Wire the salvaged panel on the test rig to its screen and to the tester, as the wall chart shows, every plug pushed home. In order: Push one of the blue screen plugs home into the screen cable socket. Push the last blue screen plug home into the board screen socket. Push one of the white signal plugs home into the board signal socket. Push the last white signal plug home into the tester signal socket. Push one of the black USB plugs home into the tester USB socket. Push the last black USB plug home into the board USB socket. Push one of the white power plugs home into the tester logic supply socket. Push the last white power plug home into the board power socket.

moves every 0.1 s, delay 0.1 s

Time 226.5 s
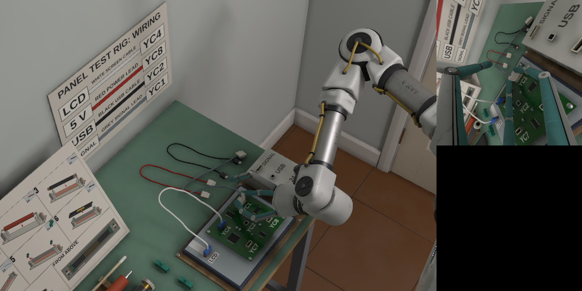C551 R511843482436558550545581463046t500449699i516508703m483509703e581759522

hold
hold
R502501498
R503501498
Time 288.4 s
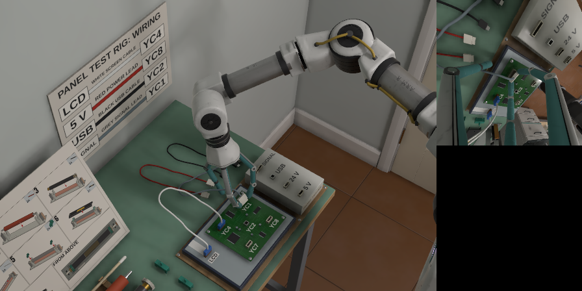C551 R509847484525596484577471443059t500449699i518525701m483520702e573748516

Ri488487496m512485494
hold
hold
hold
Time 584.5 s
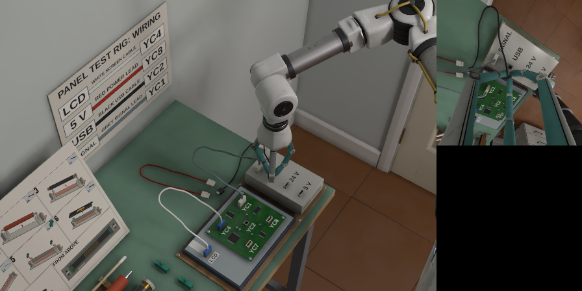C551 R531838497503600502579499439005t500492700i505504700m489505699e606740530

hold
R501499500500495500500
R502499502500491500500
R503499504500486500500
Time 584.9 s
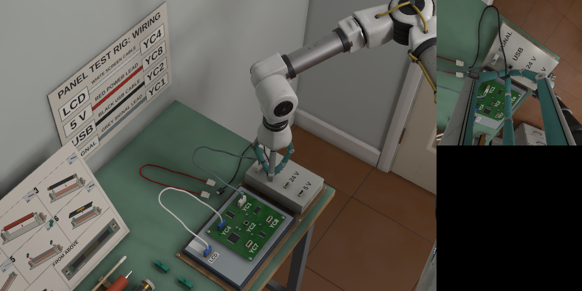C551 R531838497503600502582499442005t500491700i505503700m488503699e606740530

R504499505501484500500
R505499505501483499500
R504499504501484499500
R503499503
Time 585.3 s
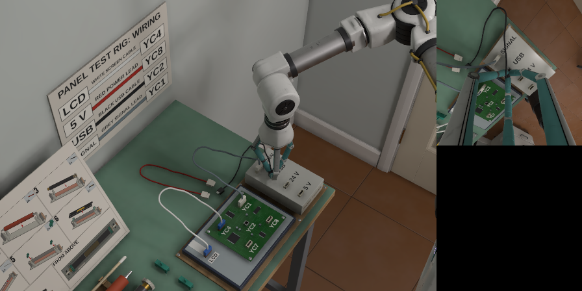C551 R532839499503600504590499457005t500491700i505503700m488503699e608740530

R502499501500494500500
hold
hold
hold
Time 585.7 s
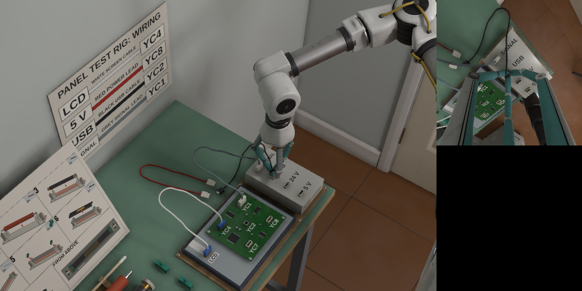C551 R533839500503600504593499462005t500491700i505503700m488503699e609740531

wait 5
Rt500501499i503502500m503503500
Ri504503500m505506500
Rt500502498i506503500m507507500
Rt500503498m507504499
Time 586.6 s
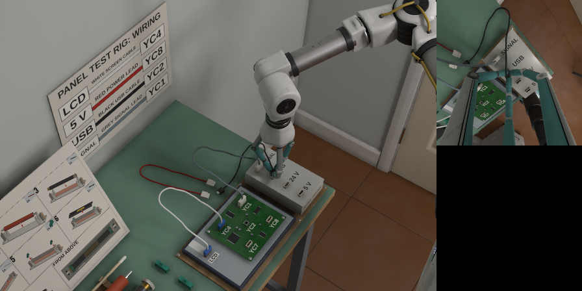C551 R533839500503600504593499462009t500491700i509505700m491509700e609740531

Ri499499500m505498499
Rt500502500i497498500m501491498
hold
hold
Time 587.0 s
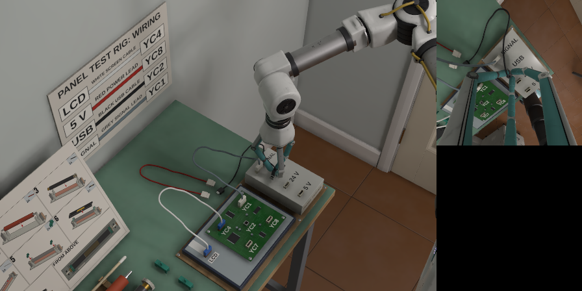C551 R533839500503600504593499462008t500491699i509505700m493509700e609740531

Rt500501501i497499500m496495500
Rt500503501m495493500
Rt500504500i498500500m494492500
Rt500506498m498493499
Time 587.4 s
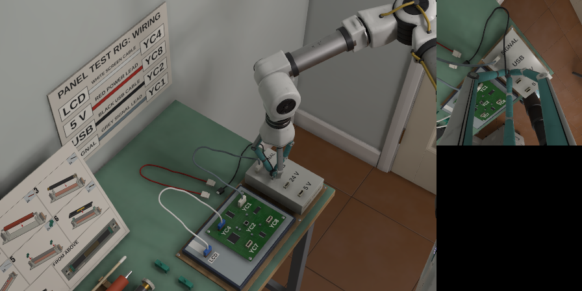C551 R533839500503600504593499462008t500490701i507504700m487504700e609740531

Rt500507496m504496498
Rt500507495i501500500m510500497
hold
R500499499500498500500
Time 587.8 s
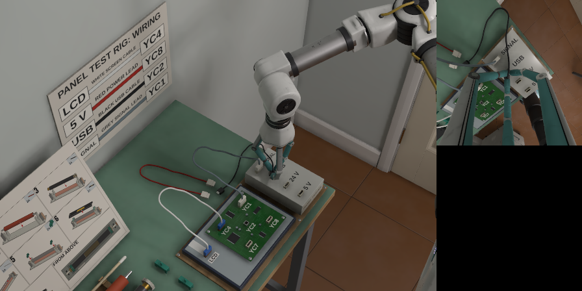C551 R533839500503600504593499462007t500494698i507504700m486506700e609740531

R500499499501493501500t500495504m508499499
R501499499501487502500t500491506m510496498
R501499499501481502500t500492506m512494497
R502499500501477503500t500496503m509493497
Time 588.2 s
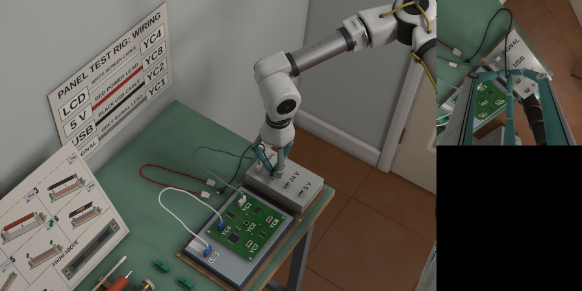C551 R532839500502600504595500470008t500487702i507504700m494506699e610741531

R502499500502475503500t500503499m503494498
R502499500502475503500t500510494m496497500
R502499500502476503500
R501498499501479502500m492503502e511499502
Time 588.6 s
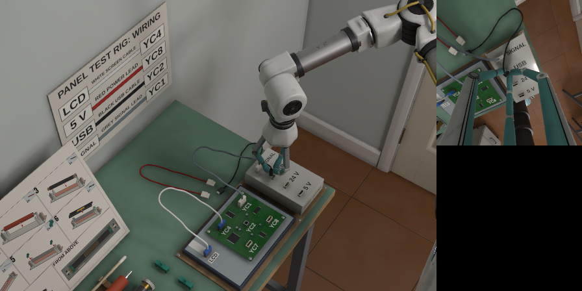C551 R533839501497600506600503496007t500487701i508504700m495504699e613741531

R501499499501486501500t500509496m491502502
Rt500511496m492500501
R501499499500497500500m497497499
Rt500503500m504494498
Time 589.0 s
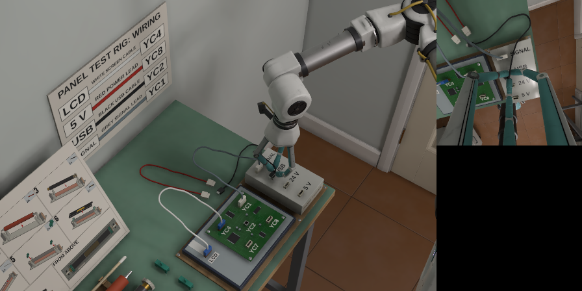C551 R533839501495600506599504511007t500497697i508505700m484508701e614741531

Rt500496502m511494496
Rt500494502m517494496
Rt500494502m518497496
Rt500492503m506501500
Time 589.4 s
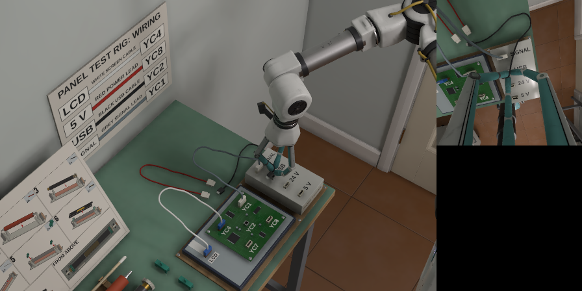C551 R533839501495600506599504511002t500493699i508504700m494502698e614741531

R500499498t500498501m496503501
Rt500501500m492503502
Rt500505498
R501499499t500507497m497501501
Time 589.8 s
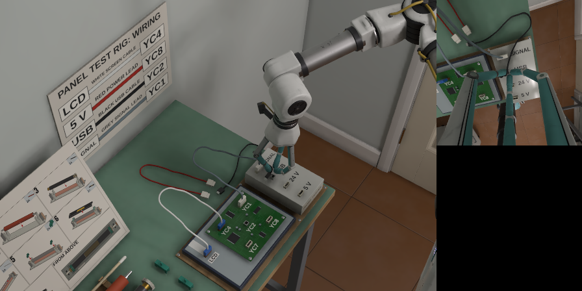C551 R533839501495600506599504511006t500490700i508504700m493505699e614741531

Rt500506497
Rt500503499
Rt500498501
Rt500494503
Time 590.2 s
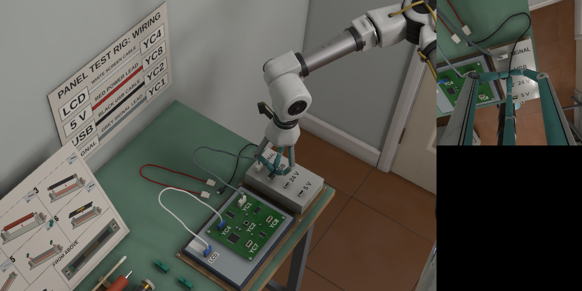C551 R533839501495600506599504511003t500495698i508504700m491505699e614741531

Rt500491504
Rt500490504
Rt500495502
Rt500503498
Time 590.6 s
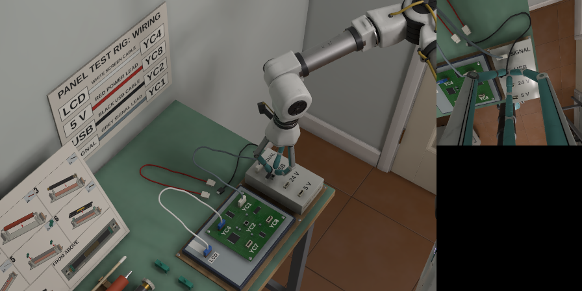C551 R533839501495600506599504511010t500485702i508504700m491505699e614741531

Rt500506497
R500498498t500506497
R500496498t500503499
R500494498
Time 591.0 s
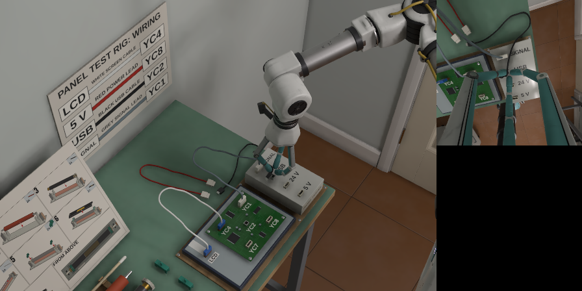C551 R533839501495600506599504511006t500491699i508504700m491505699e614741531

R500491498
R500490498500502501500
R499491498500508502500
R497493497499514503500
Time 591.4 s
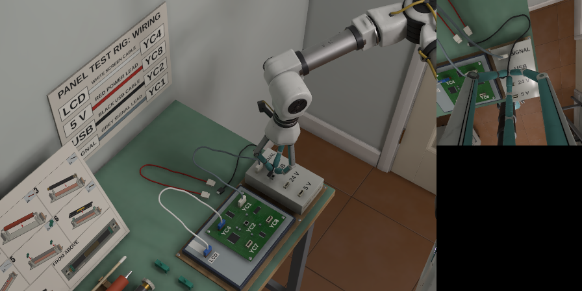C551 R533837501494600506599505510006t500491699i508504700m491505699e615740531

R496496496498519505500
R495497495498522506500
R495498495498523506500
R495497495499524506500
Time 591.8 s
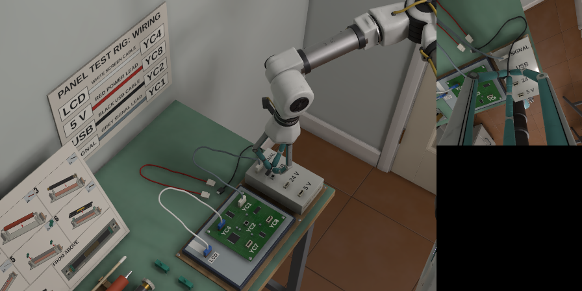C551 R531836500491599506599510491006t500491699i508504700m491505699e616740532

R494498495498524506500
R495498495498522505500e502499500
R496498496499519505500
R497498497499514504500
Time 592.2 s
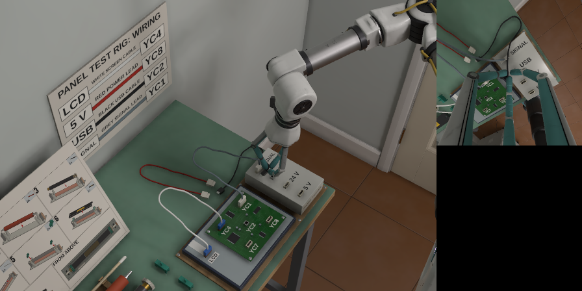C551 R529835499486599507593515466006t500491699i508504700m491505699e616740532

hold
R499499498500504501500
hold
hold
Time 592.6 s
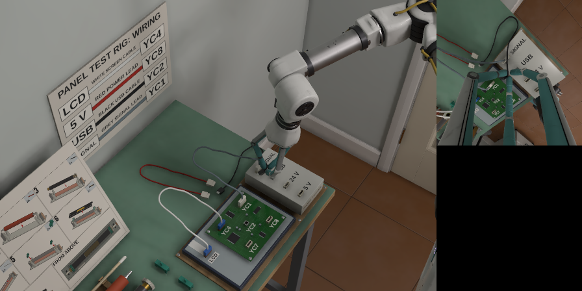C551 R528835499484598508589518457006t500491699i508504700m491505699e616740532

hold
R501498498500500500500
Rt500495500i504502499m495503500
hold
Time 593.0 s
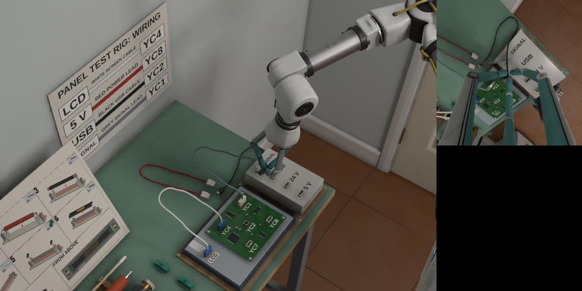C551 R528835499484598508589518457007t500490699i508504700m490506699e616740532

Ri504502499m495503500
Ri505503500m494503500
Ri506504500m494503500
Ri506504500
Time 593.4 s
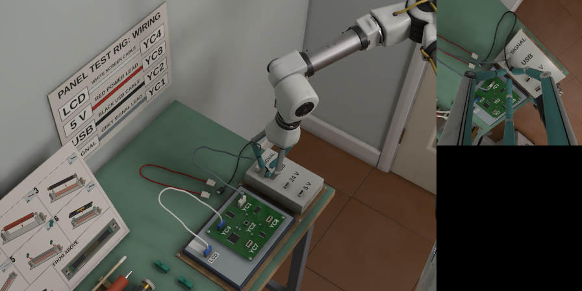C551 R528835499484598508589517457021t500486699i514508699m483510699e616740532

Ri505503500
hold
hold
hold
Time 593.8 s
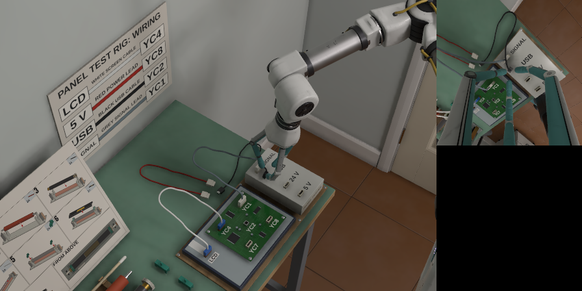C551 R528835499484598508589517457026t500486699i519511699m481511699e616740532

Rt500494500m506497500
hold
Rt500494500m505497500
Rt500496500
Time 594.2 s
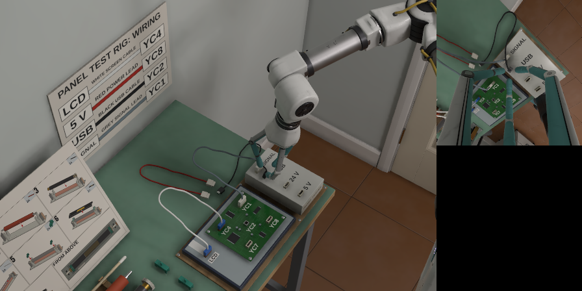C551 R528835499484598508589517457026t500480699i519511699m486508699e616740532

hold
hold
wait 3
R501499499500496500500
R501499499500492499500
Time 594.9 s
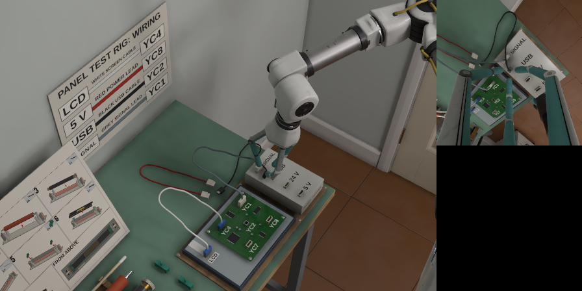C551 R528835499484598508589517458027t500478699i519511699m486508699e616740532

R501499500501485499500
R501499500501480499500
R501499500501476499500
R501499500501475498500
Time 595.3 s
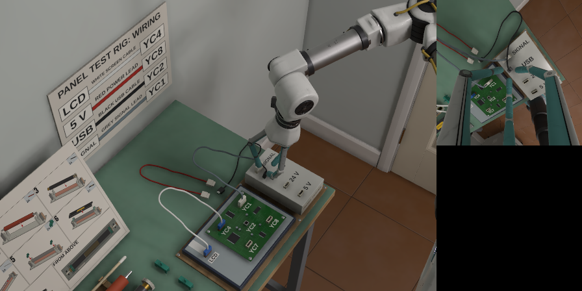C551 R528835499484599505595517475027t500478699i519511699m486508699e617741532

R501499500501474498500
R501499500501474498500e503500500
R501499499501474498500
R501498500501474499500
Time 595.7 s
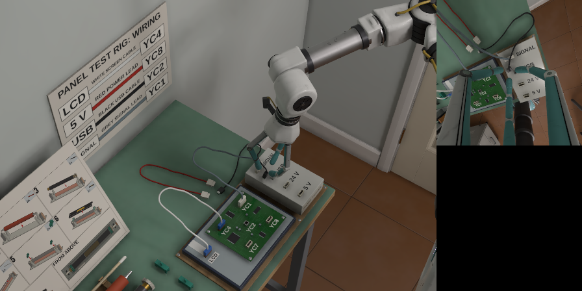C551 R529835499486599502599514503027t500478699i519511699m486508699e618741532

R501498499501474499500
R500499500501475498500
R501499500501475498500
R500499499501475498500
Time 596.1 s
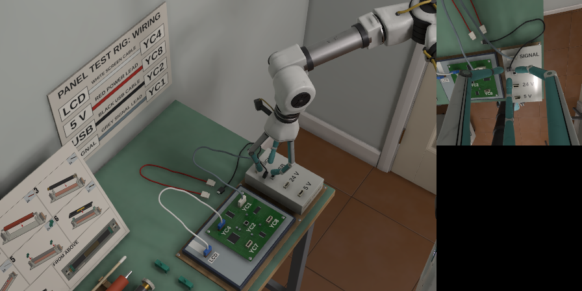C551 R529835499487599499595512530027t500478699i519511699m486508699e618742532

R501500499501478499500
R501503499501483499500
R501506499
R501508499
